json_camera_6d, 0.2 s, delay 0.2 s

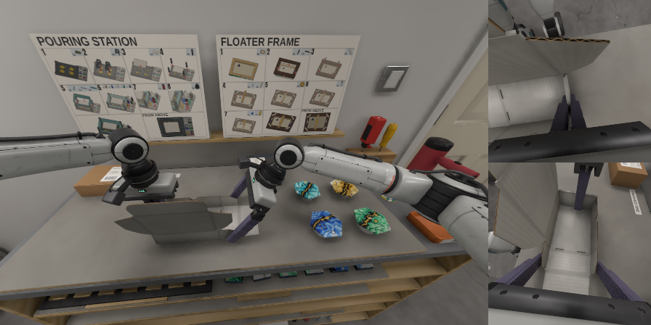R -36 162 489, -53 71 46, -7 -58 81, 128. L -238 174 486, 0 81 59, -100 5 -6, 6. Base. Head -12 35. Camera 1290, 0 -81 -58
{"right": {"position": [-0.036, 0.162, 0.489], "rotation": [-0.845, -0.398, -0.359, -0.073, -0.578, 0.813], "gripper": 0.128}, "left": {"position": [-0.238, 0.174, 0.486], "rotation": [0.076, 0.585, -0.808, -0.997, 0.045, -0.060], "gripper": 0.006}, "base": [0.000, 0.000, 0.000], "head": [-0.201, 0.619]}

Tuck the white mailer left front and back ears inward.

{"right": {"position": [-0.036, 0.163, 0.490], "rotation": [-0.846, -0.395, -0.358, -0.074, -0.579, 0.812], "gripper": 0.088}, "left": {"position": [-0.238, 0.177, 0.487], "rotation": [0.072, 0.579, -0.812, -0.997, 0.041, -0.059], "gripper": 0.005}, "base": [0.000, 0.000, 0.000], "head": [-0.200, 0.619]}
